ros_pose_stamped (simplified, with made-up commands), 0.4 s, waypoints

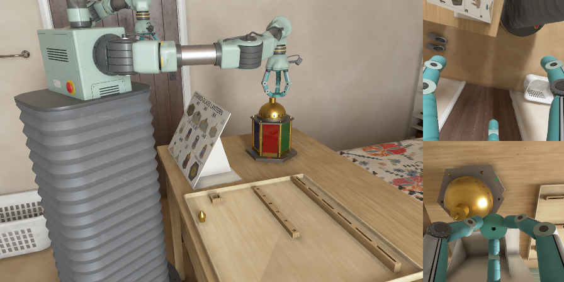R 604 -378 1067, 1 0 -100, -89 -46 -1, 35, tips 0 -26 146, 23 13 145, -21 13 146. L 410 189 1204, 0 0 -100, -98 -22 0, 142, tips 0 82 147, 71 -41 147, -71 -41 147. Base. Camera -514 -1110 1371, 67 66 -35, 69 -72 -4
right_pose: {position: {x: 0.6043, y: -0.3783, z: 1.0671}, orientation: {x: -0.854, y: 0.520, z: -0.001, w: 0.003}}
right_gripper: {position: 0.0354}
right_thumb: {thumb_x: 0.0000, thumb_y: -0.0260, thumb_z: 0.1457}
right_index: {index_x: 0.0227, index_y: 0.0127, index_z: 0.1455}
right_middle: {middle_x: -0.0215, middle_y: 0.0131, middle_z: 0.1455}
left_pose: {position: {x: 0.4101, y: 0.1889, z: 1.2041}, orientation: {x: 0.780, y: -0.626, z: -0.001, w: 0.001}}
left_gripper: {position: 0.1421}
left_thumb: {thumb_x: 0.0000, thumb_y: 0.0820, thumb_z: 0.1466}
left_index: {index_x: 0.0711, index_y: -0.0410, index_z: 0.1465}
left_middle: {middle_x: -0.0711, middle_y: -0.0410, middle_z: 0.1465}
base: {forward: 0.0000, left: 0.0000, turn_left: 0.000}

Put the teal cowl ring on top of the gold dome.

right_pose: {position: {x: 0.6474, y: -0.3286, z: 1.0748}, orientation: {x: -0.854, y: 0.520, z: -0.005, w: 0.004}}
right_gripper: {position: 0.0204}
right_thumb: {thumb_x: 0.0000, thumb_y: -0.0194, thumb_z: 0.1436}
right_index: {index_x: 0.0143, index_y: 0.0079, index_z: 0.1424}
right_middle: {middle_x: -0.0130, middle_y: 0.0085, middle_z: 0.1424}
left_pose: {position: {x: 0.4101, y: 0.1903, z: 1.2039}, orientation: {x: 0.780, y: -0.626, z: -0.001, w: 0.001}}
base: {forward: 0.0000, left: 0.0000, turn_left: -0.001}
